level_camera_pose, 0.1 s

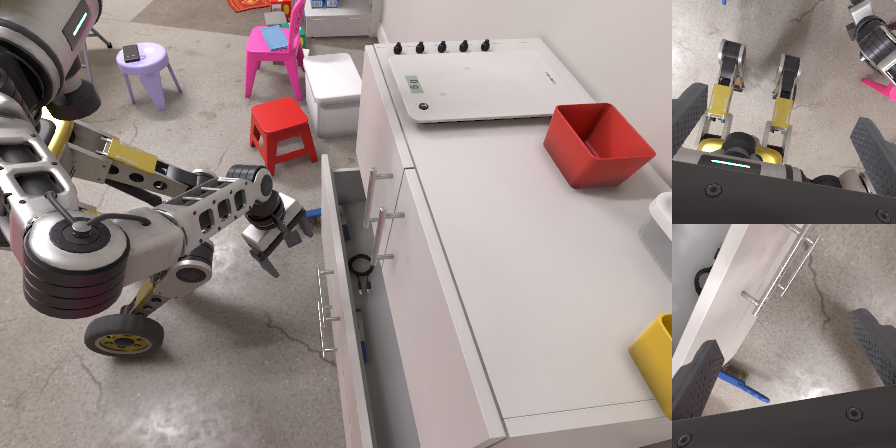R -74 667 447, 26 97 3, -59 18 -78, 99. L -184 142 632, 0 100 0, 12 0 -99, 110. Camera 942, 2 79 61, 100 -3 0
R482667362526597503441518422099 L454535408500600500512500401110

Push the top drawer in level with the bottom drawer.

done
